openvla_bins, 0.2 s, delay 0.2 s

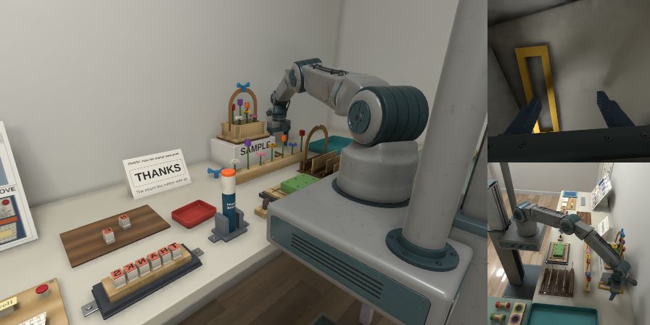R 168 -85 1265, 1 94 35, 84 -20 50, 80. Base. Camera 385, 0 -94 -34

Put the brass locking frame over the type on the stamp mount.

128 130 129 128 128 128 185 128 128 128
